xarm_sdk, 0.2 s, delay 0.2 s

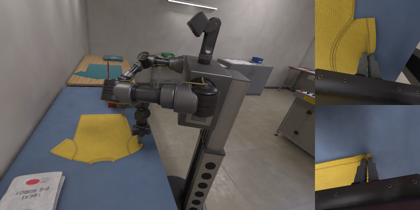R 524 -276 15, 0 0 -100, -94 -35 0, 6. L 327 17 15, 0 0 -100, -94 -34 0, 5. Base. Camera 213 811 714, 4 -89 -46, -99 -11 12
right.set_servo_cartesian([523.6, -275.6, 14.6, -180.0, -0.2, -69.8])
right.set_gripper_position(43)
left.set_servo_cartesian([327.2, 16.8, 14.6, -179.9, 0.0, -70.0])
left.set_gripper_position(39)
base.move(0.0, 0.0, 0.0)

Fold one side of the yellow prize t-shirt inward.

right.set_servo_cartesian([524.3, -276.5, 14.4, -180.0, -0.2, -69.8])
right.set_gripper_position(52)
left.set_servo_cartesian([329.4, 17.9, 16.6, -179.7, 0.0, -70.0])
left.set_gripper_position(53)
base.move(0.1, 0.0, 0.0)
